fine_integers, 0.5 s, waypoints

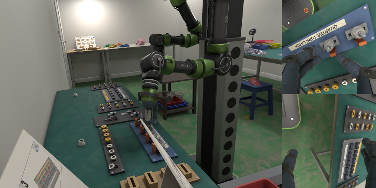R 224 -201 122, 47 6 -88, 87 12 47, 126, tips 0 -75 146, 12 74 147, -12 74 147. L 445 315 78, -2 -8 -100, 55 83 -8, 26, tips 0 22 146, 12 -21 147, -12 -22 146. Base. Camera 706 1006 450, -30 -90 -31, -94 33 -6
22441,-20066,12249,18211,20885,5229,12610,0,-7486,14558,1151,7370,14671,-1152,7370,14671,44455,31484,7821,9062,29997,-1369,2632,0,2203,14577,1152,-2126,14655,-1151,-2153,14645,0,0,0

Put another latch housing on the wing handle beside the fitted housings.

22489,-20065,12234,18212,20886,5231,12610,0,-7483,14560,1152,7360,14675,-1152,7360,14675,63583,23211,8638,17381,26499,-971,2627,0,2194,14581,1152,-2090,14645,-1152,-2161,14638,-1,1,-1
